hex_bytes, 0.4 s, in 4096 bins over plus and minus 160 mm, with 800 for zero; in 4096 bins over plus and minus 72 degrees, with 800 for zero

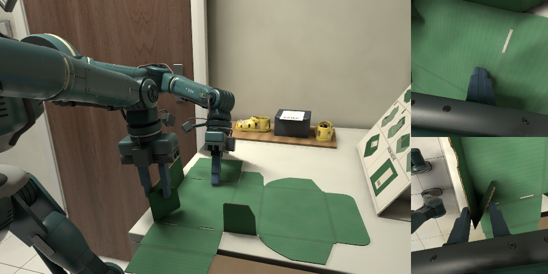R -111 318 568, 10 99 -1, 97 -10 -22, 30. L 15 367 704, -9 90 -42, 21 43 88, 0. Base. Camera 382, -1 33 94, 100 3 0

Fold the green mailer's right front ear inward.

8068F971080381D54E8BE7717856437A47FF8078F4800800800
